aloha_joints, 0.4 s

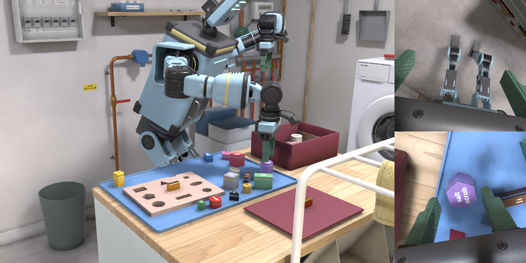R joints 111 69 -89 81 -91 87 14, 515 -512 72, 0 0 -100, -3 -100 0, 53. L joints 139 38 -82 125 -62 97 -90, 342 129 271, 0 0 -100, 0 -100 0, 110. Torso joints 419. Base. Camera 792 -1782 535, -37 88 -29, 92 39 0
[2.424, 0.658, -1.432, 2.178, -1.079, 1.693, -1.567, 1.00, 1.930, 1.196, -1.548, 1.417, -1.590, 1.510, 0.251, 0.48, 0.419, 0.000, 0.000, 0.000]

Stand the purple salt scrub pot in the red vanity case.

[2.424, 0.658, -1.432, 2.178, -1.079, 1.693, -1.568, 1.00, 1.893, 1.201, -1.556, 1.424, -1.597, 1.467, 0.245, 0.48, 0.419, 0.000, 0.000, 0.000]
